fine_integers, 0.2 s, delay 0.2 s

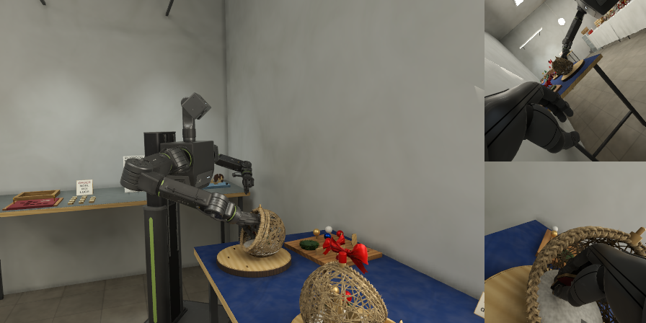R 464 -358 85, 18 32 -93, 81 49 32, 1, tips 12 32 104, 20 45 106, 4 46 105, -9 36 47, -18 35 42. L 242 332 106, 14 -40 -91, -31 85 -42, 22, tips 12 -22 104, 20 -56 106, 5 -57 105, -8 -34 56, -18 -33 50. Base. Camera 758 -1516 473, -28 96 -10, 96 28 -2
46449,-35766,8460,14774,27044,5788,71,1227,3220,10425,2014,4518,10554,407,4584,10493,-878,3576,4663,-1826,3486,4248,24207,33159,10574,-5250,29561,-6504,2195,1224,-2197,10429,1963,-5627,10566,481,-5678,10524,-808,-3380,5557,-1787,-3275,4998,0,0,0

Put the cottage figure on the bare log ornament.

46691,-35583,8148,15243,27605,4516,0,1456,5109,9629,1789,3594,10166,443,3758,10053,-850,3554,4679,-1790,3484,4247,24183,33151,10583,-5248,29558,-6504,2220,1226,-2183,10435,1961,-5703,10567,479,-5683,10521,-811,-3385,5503,-1770,-3277,5004,20,6,0
